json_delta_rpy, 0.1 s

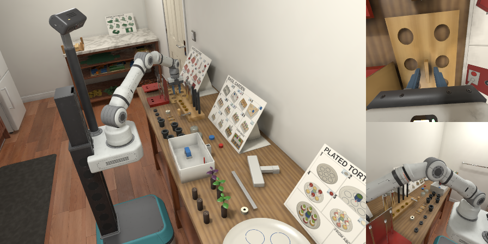R 547 496 26, 0 0 -100, 100 -1 0, 34. Base. Camera 87 -1404 920, 21 83 -51, 95 -30 -10

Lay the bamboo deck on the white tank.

{"arm": {"position": {"x": -0.1, "y": 0.0, "z": -1.7}}}
